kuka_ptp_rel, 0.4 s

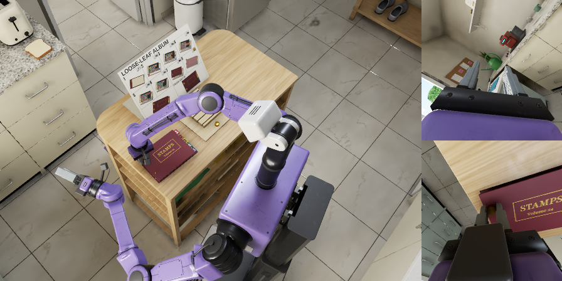R joints 109 -7 34 64 -19 -64 84, 572 -16 39, 0 0 -100, -42 -91 0, 21. L joints 49 39 118 86 146 -55 -131, 737 238 211, 98 10 20, 22 -30 -93, 52. Torso joints 795. Base. Camera 19 495 1453, 21 -45 -87, -88 -47 3

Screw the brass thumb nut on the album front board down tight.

R: PTP_REL {A1 1.56, A2 -2.71, A3 -4.31, A4 -0.05, A5 6.08, A6 1.67, A7 19.38}
R: GRIP(8.9)
L: PTP_REL {A1 -0.02, A2 0.05, A3 0.01, A4 0.04, A5 -0.01, A6 0.00, A7 0.04}
L: GRIP(52.0)
